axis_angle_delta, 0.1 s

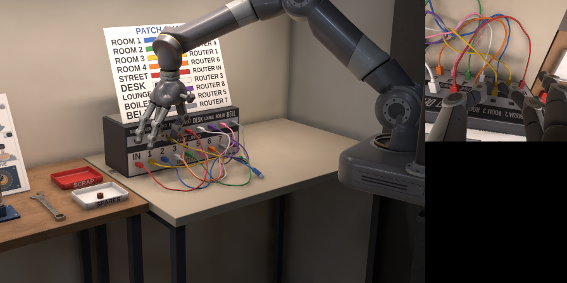R 702 198 133, 8 -3 -100, 15 99 -2, 8, tips 0 -18 175, 30 95 176, 0 13 177, -30 95 176. Base. Camera -402 1374 604, 59 -75 -29, -78 -62 0

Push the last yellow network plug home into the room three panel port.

position: 0.1 0.0 0.1; rotation: 0.54 -0.73 -0.41 0.1; gripper: 0.0; thumb: 0.0 2.4 -1.1; index: 0.0 0.0 0.0; middle: 0.0 -3.7 -2.1; ring: 0.0 0.0 0.0
base: 0.0 0.0 0.0
